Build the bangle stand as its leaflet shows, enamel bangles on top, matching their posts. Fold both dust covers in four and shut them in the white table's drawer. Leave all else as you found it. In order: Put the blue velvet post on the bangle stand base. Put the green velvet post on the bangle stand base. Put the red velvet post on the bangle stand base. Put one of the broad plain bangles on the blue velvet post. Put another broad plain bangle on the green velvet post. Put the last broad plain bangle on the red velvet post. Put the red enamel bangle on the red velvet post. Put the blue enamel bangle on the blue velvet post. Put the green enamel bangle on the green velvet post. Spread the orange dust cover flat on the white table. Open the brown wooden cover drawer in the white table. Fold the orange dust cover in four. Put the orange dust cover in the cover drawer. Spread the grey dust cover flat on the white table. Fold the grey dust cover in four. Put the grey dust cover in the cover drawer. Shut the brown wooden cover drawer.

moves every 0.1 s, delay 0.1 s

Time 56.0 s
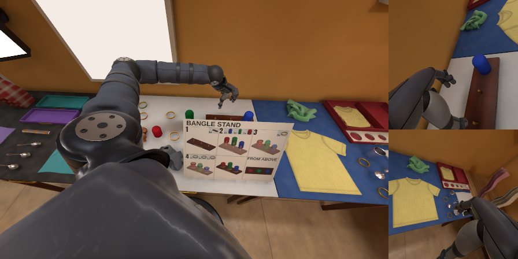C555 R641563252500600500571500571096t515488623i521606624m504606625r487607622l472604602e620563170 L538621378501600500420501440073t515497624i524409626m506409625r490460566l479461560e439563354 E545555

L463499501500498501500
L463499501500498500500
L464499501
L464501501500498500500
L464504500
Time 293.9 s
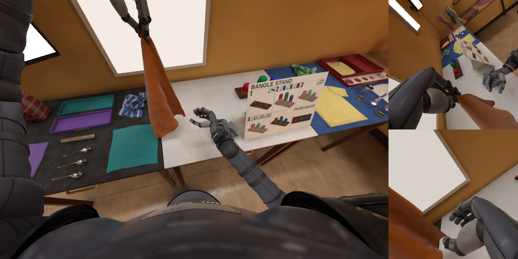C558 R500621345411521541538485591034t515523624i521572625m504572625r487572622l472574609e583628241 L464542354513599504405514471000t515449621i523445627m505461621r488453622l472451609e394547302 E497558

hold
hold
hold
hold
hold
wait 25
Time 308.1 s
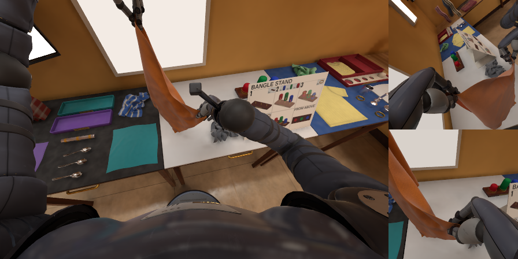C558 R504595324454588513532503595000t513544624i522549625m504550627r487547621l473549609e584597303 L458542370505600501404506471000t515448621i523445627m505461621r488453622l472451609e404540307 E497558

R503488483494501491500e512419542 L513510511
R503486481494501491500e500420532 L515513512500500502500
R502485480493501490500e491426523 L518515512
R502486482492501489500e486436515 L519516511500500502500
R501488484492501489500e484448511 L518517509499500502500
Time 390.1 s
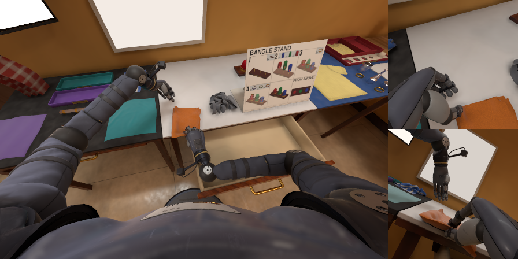C558 R490638331464562570491423564000t516537626i521551626m509551626r488545621l473549610e589612285 L471624378552584484510476403025t515473624i521433625m504433625r487433621l473430609e403591295 E497558

R500495501497500500500
R500487502495500499500e502493508
R500480504493500499500
R500475506492500499500
R500474506490500499500
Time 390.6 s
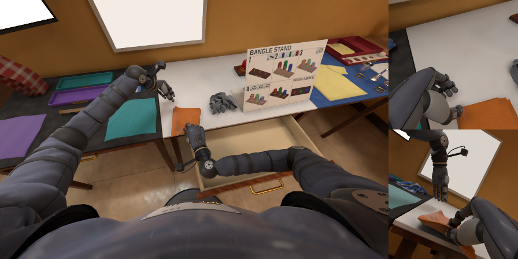C558 R490631332465570563490431571000t517537626i521551626m509551626r489542619l473549610e590608289 L471624378552584484510476403025t515473624i521433625m504433625r487433621l473430609e403591295 E497558

R501474507489499499500
R501477507488499498500e502483517
R500479507488498498500e500482518
R500479509488498498500e500481518
R501479509487498497500
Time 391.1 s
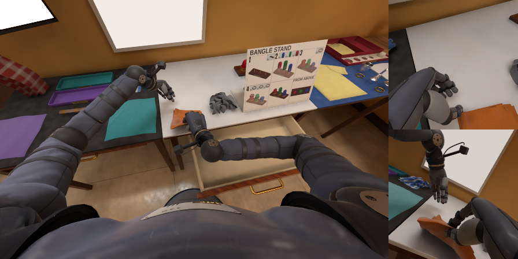C558 R490619336467583544486449585000t517537626i521551626m509551626r489542619l473549610e591599297 L471624378552584484510476403025t515473624i521433625m504433625r487433621l473430609e403591295 E497558

R502479508487498497500
R502480508487498498500
R502480506487498498500
R502480505487498498500
R502480503488496497500
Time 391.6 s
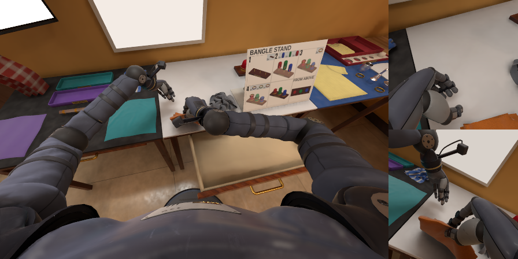C558 R491608339469593521480472594000t517537626i521551626m509551626r489542619l473549610e591589305 L471624378552584484510476403025t515473624i521433625m504433625r487433621l473430609e403591295 E497558

R503479502489494496500
R505479502490493496500e504475510
R506478502490492497500e506475508
R508478502490492497500
R509480501490492496500
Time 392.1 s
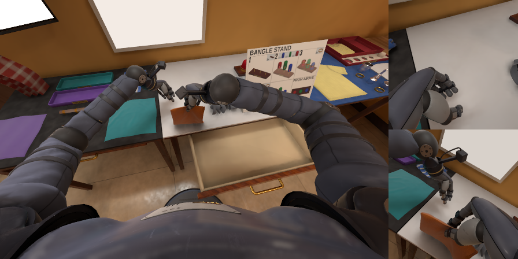C558 R494596339474597498466493594000t517537626i521551626m509551626r489542619l473549610e593576310 L471624378552584484510476403025t515473624i521433625m504433625r487433621l473430609e403591295 E497558

R510484501490492496500
R510488500490492497500
R511493500493491497500
R511497499495489498500
R513499497497488499500
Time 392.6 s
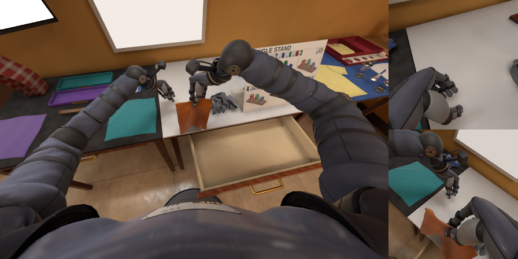C558 R501590338482596479450510586000t517537626i521551626m509551626r489542619l473549610e596570310 L471624378552584484510476403025t515473624i521433625m504433625r487433621l473430609e403591295 E497558

R515500496499488499500
R516501494499487498500
R517501493499487498500
R518501492499487499500
R519501491498487499500
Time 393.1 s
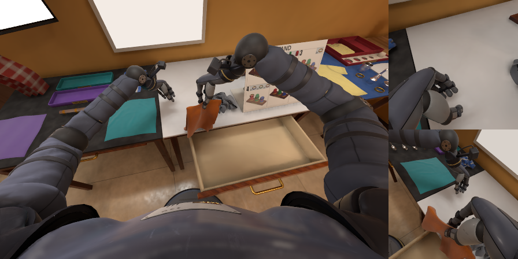C558 R511591333492596473429513569000t517537626i521551626m509551625r489542619l473549610e603570306 L471624378552584484510476403025t515473624i521433625m504433625r487433621l473430609e403591295 E497558

R520501491498487499500t504546473
R519501491499487499500
R518501491499487499500
R519501491499487498500
R518500492499487498500
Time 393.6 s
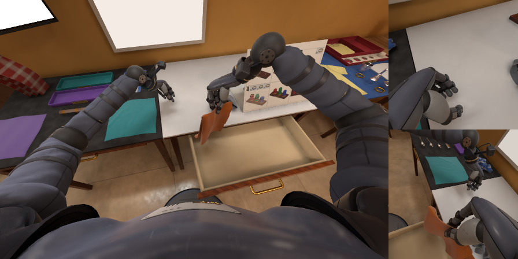C558 R522591328501596470414516549000t517537626i521551626m508550625r489542619l473549610e610570300 L471624378552584484510476403025t515473624i521433625m504433625r487433621l473430609e403591295 E497558

R518501492498487499500
R520503492499488500500
R521504491500488501500
R521505491500488501500
R521507492500489501500
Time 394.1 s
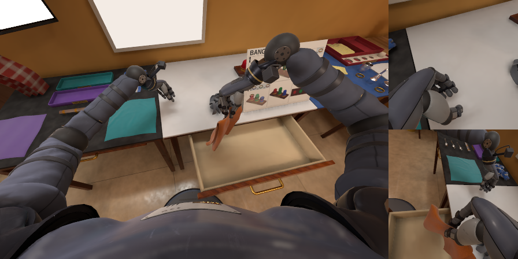C558 R533593324507595471406516529000t517537626i521551626m508550625r489542619l473549610e616570293 L471624378552584484510476403025t515473624i521433625m504433625r487433621l473430609e403591295 E497558

R520509492500489502500
R520511492500489502500
R518513492500489501500
R519513492500489501500
R518514493500490502500
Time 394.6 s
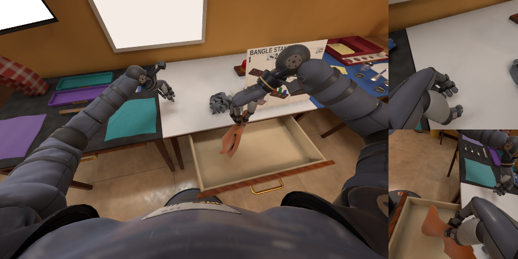C558 R545599319511596473401513508000t517537626i521551626m508550625r489542619l473549610e622571285 L471624378552584484510476403025t515473624i521433625m504433625r487433621l473430609e403591295 E497558

R517515493500490502500
R517516493500490501500e508498488
R517516494500490501500
R515515495500491501500
R499499500500500500500
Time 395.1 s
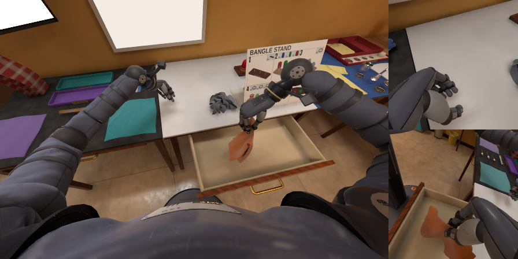C558 R552606317512596475401511494000t518537626i521551626m508550625r489542619l473549610e626570279 L471624378552584484510476403025t515473624i521433625m504433625r487433621l473430609e403591295 E497558

hold
hold
hold
hold
hold
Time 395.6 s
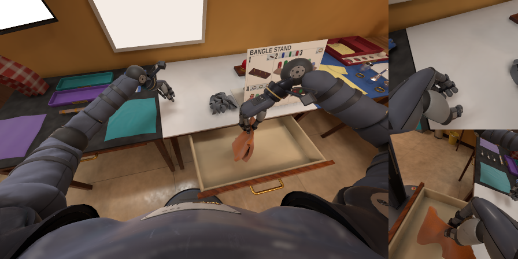C558 R552606316512596475401511494000t518537626i521551626m508550625r489542619l473549610e626570279 L471624378552584484510476403025t515473624i521433625m504433625r487433621l473430609e403591295 E497558

hold
hold
hold
hold
hold
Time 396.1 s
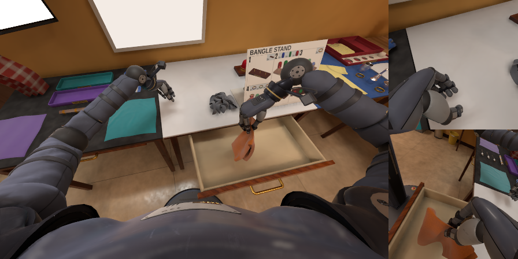C558 R552606316512596475401511494000t518537626i521551626m508550625r489542619l473549610e626570279 L471624378552584484510476403025t515473624i521433625m504433625r487433621l473430609e403591295 E497558

hold
hold
hold
hold
hold
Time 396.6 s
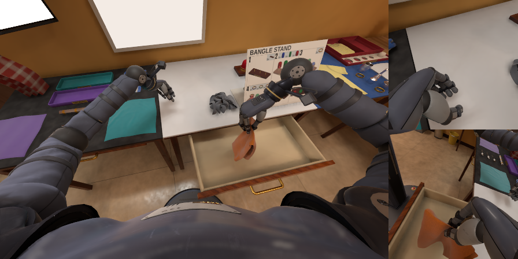C558 R552606316512596475401511494000t518537626i521551626m508550625r489542619l473549610e626570279 L471624378552584484510476403025t515473624i521433625m504433625r487433621l473430609e403591295 E497558

hold
hold
hold
hold
hold
hold
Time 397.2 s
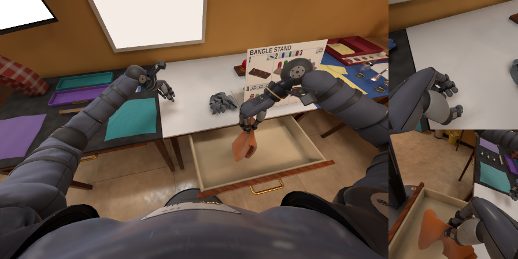C558 R552606316512596475401511494000t518537626i521551626m508550625r489542619l473549610e626570279 L471624378552584484510476403025t515473624i521433625m504433625r487433621l473430609e403591295 E497558

hold
hold
hold
hold
hold
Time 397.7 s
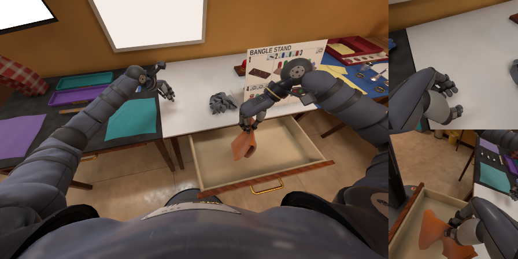C558 R552606316512596475401511494000t518537626i521551626m508550625r489542619l473549610e626570279 L471624378552584484510476403025t515473624i521433625m504433625r487433621l473430609e403591295 E497558

hold
hold
hold
hold
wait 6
R503499501500504500500
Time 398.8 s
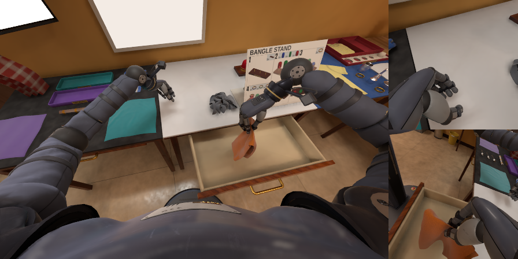C558 R552606316512596475401511494000t518537626i521551626m508550625r489542619l473549610e626570279 L471624378552584484510476403025t515473624i521433625m504433625r487433621l473430609e403591295 E497558

R507499501500508501500
R510499501501512502500
R512499501501516502500
R513498502500517501500
R514498502500517501500
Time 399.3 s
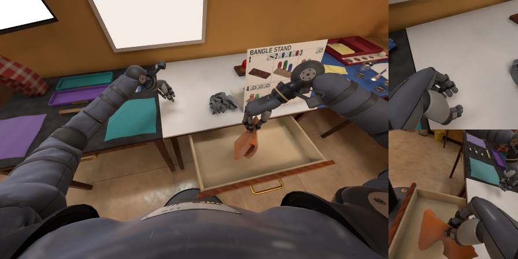C558 R557606317504596474402509515000t518537626i521551626m508550625r489542619l473549610e631566270 L471624378552584484510476403025t515473624i521433625m504433625r487433621l473430609e403591295 E497558

R513499503501516502500
R513499502501516502500
R514499502501517501500
R515499502501517501500
R516500503501517501500
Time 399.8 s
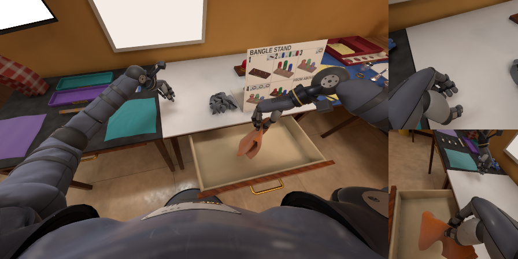C558 R564605319493597475411506546000t518537626i521551626m508550625r489542619l473549610e636556257 L471624378552584484510476403025t515473624i521433625m504433625r487433621l473430609e403591295 E497558

R518500503501517501500
R519500503501517501500
R519500503501517501500
R519500503501516501500
R519500503501516501500
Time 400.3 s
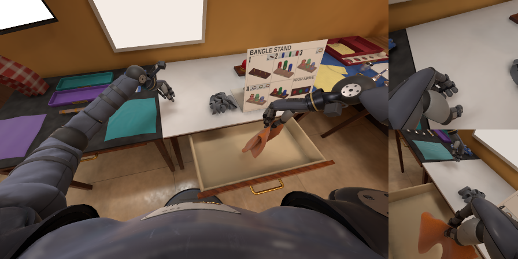C558 R574605321484597480431503572000t518537626i521551626m508550625r489542619l473549610e638545245 L471624378552584484510476403025t515473624i521433625m504433625r487433621l473430609e403591295 E497558

R518500503501517501500
R518500503501517500500
R518500503501517500500
R518500503501517501500
R519500503501516501500
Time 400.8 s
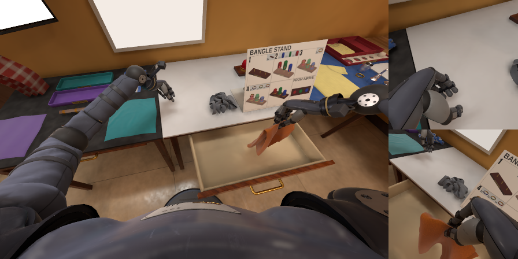C558 R584605323477597489458501591000t518537626i521551626m508550625r489542619l473549610e637535237 L471624378552584484510476403025t515473624i521433625m504433625r487433621l473430609e403591295 E497558

R519499503501516500500
R519500502500517500500e497489490
R520501502500517500500
R520500503500517500500
R520501503500517499500
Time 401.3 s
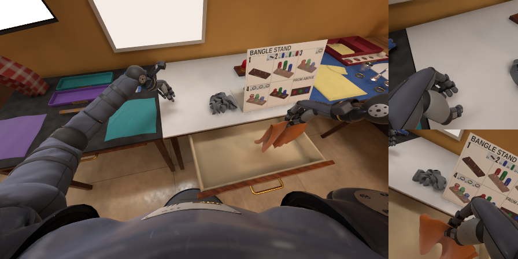C558 R595605325474597497489500599000t518537626i521551626m508550625r489542619l473549610e635529232 L471624378552584484510476403025t515473624i521433625m504433625r487433621l473430609e403591295 E497558

R520502503500517499500
R520502503500517500500
R520502503500517500500
R520503502500517500500
R520503502500517500500
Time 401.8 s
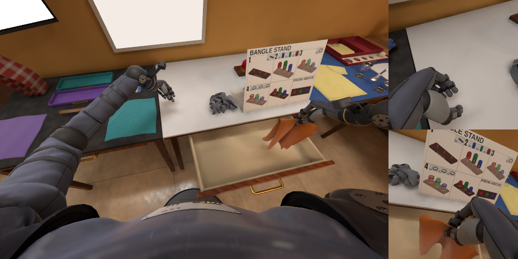C558 R606607327475597505521500598000t518537626i521551626m508550625r489542619l473549610e633525231 L471624378552584484510476403025t515473624i521433625m504433625r487433621l473430609e403591295 E497558

R519502503500517499500
R519503502500517499500
R518504502500517500500
R517504502500517500500
R515503502500517500500
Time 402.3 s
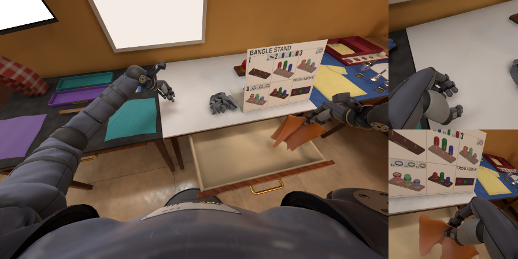C558 R617609328478597513551500586000t517537626i521551626m508550625r489542619l473549610e634529230 L471624378552584484510476403025t515473624i521433625m504433625r487433621l473430609e403591295 E497558

R513504501500517500500
R512505501500517500500
R511506501500517500500
R511506501500517499500
R511506501500517499500
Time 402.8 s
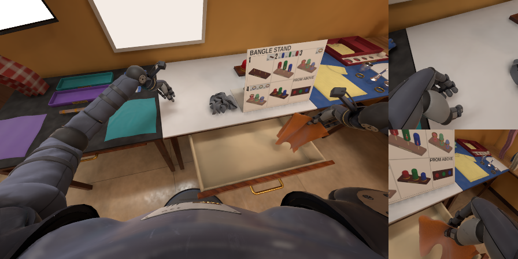C558 R624611329483597520576500565000t517537626i521551626m508550625r489542619l473549610e636534233 L471624378552584484510476403025t515473624i521433625m504433625r487433621l473430609e403591295 E497558

R510507501500517500500
R510508501500517500500
R510508501500516500500
R509508500499515500500
R508507500499513500500
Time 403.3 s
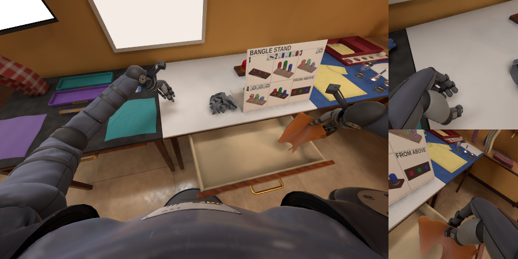C558 R631615330490597524593500537000t517537626i521551626m508550625r489542619l473549610e637540239 L471624378552584484510476403025t515473624i521433625m504433625r487433621l473430609e403591295 E497558

R506505501500510500500
R504503501500507500500
R502502500
R500500499500501499500
hold
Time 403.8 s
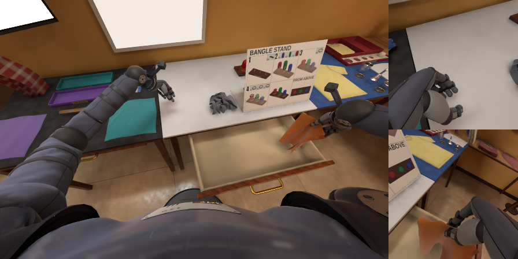C558 R633618330494597525597500524000t517537626i521551626m508550625r489542619l473549610e638542241 L471624378552584484510476403025t515473624i521433625m504433625r487433621l473430609e403591295 E497558

R500500500500500500500
hold
hold
hold
hold
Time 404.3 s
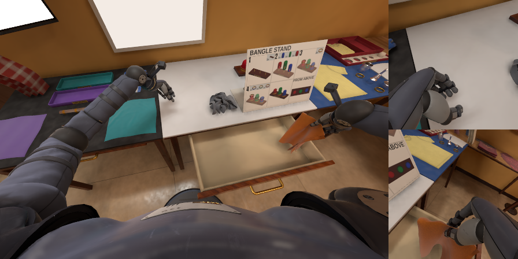C558 R633618330494597525597500524000t517537626i521551626m508550625r489542619l473549610e638542241 L471624378552584484510476403025t515473624i521433625m504433625r487433621l473430609e403591295 E497558

hold
R492499499499500501500
R484498498
R478498497499500501500
R473498497499500502500
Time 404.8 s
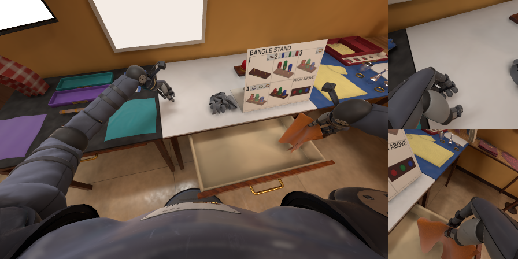C558 R628617330493597524597501524000t517537626i521551626m508550625r489542619l473549610e638544242 L471624378552584484510476403025t515473624i521433625m504433625r487433621l473430609e403591295 E497558

R470498496498500502500
R470499496498500502500
R471499497498500502500
R470499496498500502500
R470499496498500502500
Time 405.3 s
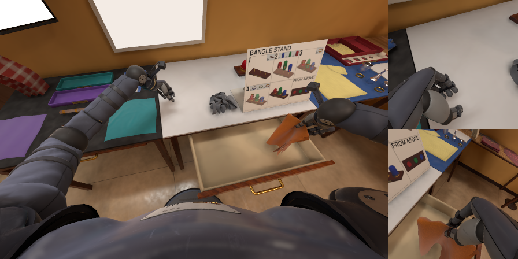C558 R612616328490597521597505524000t517537626i521551626m508550625r489542619l473549610e638549248 L471624378552584484510476403025t515473624i521433625m504433625r487433621l473430609e403591295 E497558

R470499496498500502500
R470500496498500502500
R470500496498500502500
R470500497498499502500
R470501496
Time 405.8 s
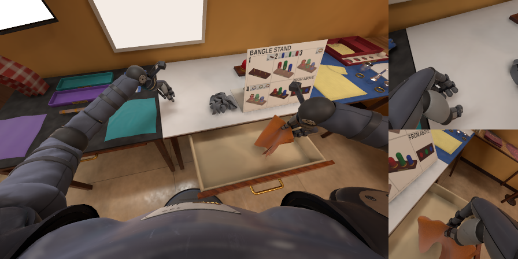C558 R593616325486597517597510524000t517537626i521551626m508550625r489542619l473549610e636559258 L471624378552584484510476403025t515473624i521433625m504433625r487433621l473430609e403591295 E497558

R470502496499499501500
R470502496498499501500
R470502496498499501500
R470502496498499501500e486518526
R470502496e485517526
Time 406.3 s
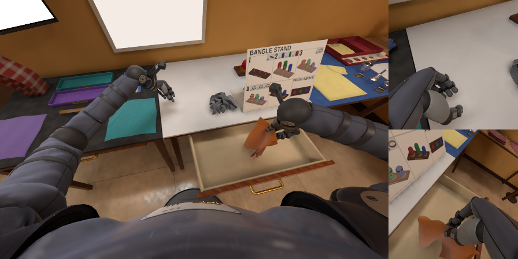C558 R578617323484598514596512525000t517538626i521551626m508550625r489542619l473549610e630570271 L471624378552584484510476403025t515473624i521433625m504433625r487433621l473430609e403591295 E497558

R470502496499499501500e485512526
R472503496498498501500e486501527
R476503497e487493527
R483502498499500501500e490494519
R489501498499500501500e493496512
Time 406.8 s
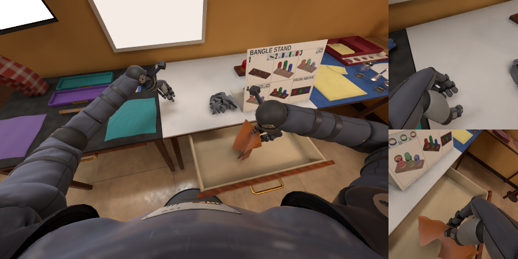C558 R563619321483598512595513527000t517538626i521551626m508550625r489542619l473549610e622571285 L471624378552584484510476403025t515473624i521433625m504433625r487433621l473430609e403591295 E497558

R494500498e496497507
hold
hold
hold
hold
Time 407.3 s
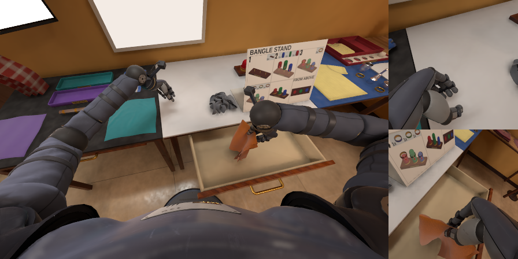C558 R561618320482598511595514527000t517538626i521551626m508550625r489542619l473549610e621570287 L471623378552584484510476403025t515473624i521433625m504433625r487433621l473430609e403591295 E497558

R503503501500500501500
R506507501500501502500
R510510501500502503500
R512512502500502503500
R513513503500502504500
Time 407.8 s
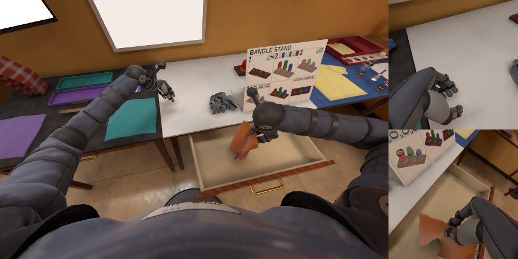C558 R564622321479597512595518525000t517538626i521551626m508550625r489542619l473549610e625570281 L471623378552584484510476403025t515473624i521433625m504433625r487433621l473430609e403591295 E497558

R514512502500502504500
R515511502500501504500
R515510502500501504500
R515510502500501504500
R516509502501501504500
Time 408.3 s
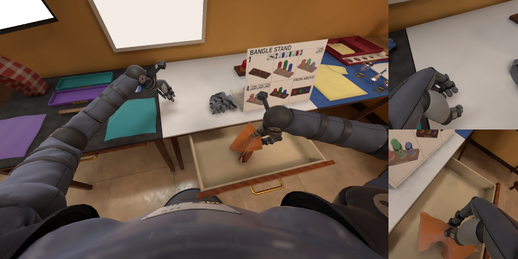C558 R572629322472595512594525522000t517538626i521551626m508550625r489542619l473549610e631566271 L471623378552584484510476403025t515473624i521433625m504433625r487433621l473430609e403591295 E497558

R517509502501502504500
R516509502500501505500
R516509501500501505500
R516509501500501504500
R516509502500501504500
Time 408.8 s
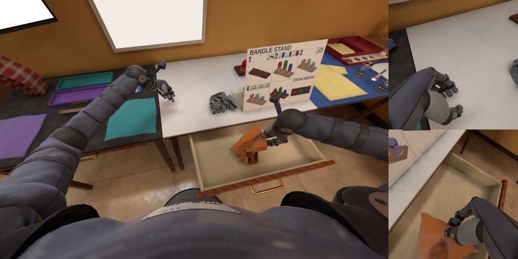C558 R581634324464592513592533521000t518538626i521551626m508550625r489542619l473549610e635561262 L471624378552584484510476403025t515473624i521433625m504433625r487433621l473430609e403591295 E497558

R516509502501502504500
R516510502501501504500
R516510501500500503500
R515510501500501503500
R515510502500501503500
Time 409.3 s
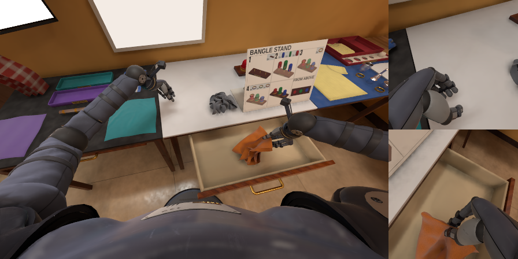C558 R589640325458589514590539519000t518538626i521551626m508550625r489542619l473549610e636558256 L471623378552584484510476403025t515473624i521433625m504433625r487433621l473430609e403591295 E497558

R514511502500500503500
R514511502500500503500
R515511502500501503500
R515510502500501503500
R515510501500500502500
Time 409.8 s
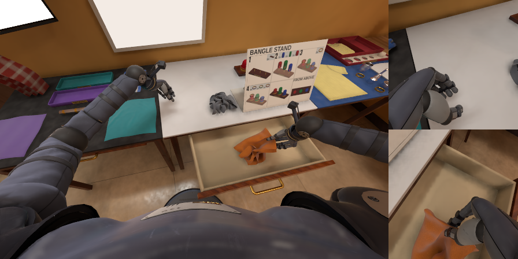C558 R597646326452587515587545518000t518538625i521552626m508550625r489542619l473549610e637556253 L471623378552584484510476403025t515473624i521433625m504433625r487433621l473430609e403591295 E497558

R514511501500500502500
R514511502500500503500
R515511502500501503500
R515511502500501502500
R514511502500500502500
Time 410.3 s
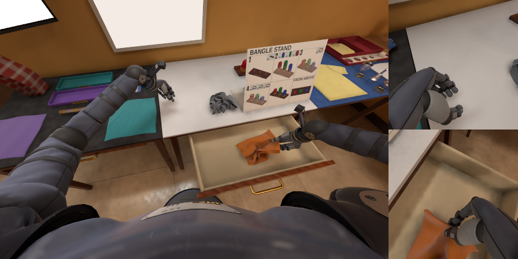C558 R605652327448584515585549518000t518538625i521552626m508550625r489542619l473549610e637556253 L471624378552584484510476403025t515473624i521433625m504433625r487433621l473430609e403591295 E497558

R514510503
R515510503500500501500
R515510503
R514510503500500501500
R513509503
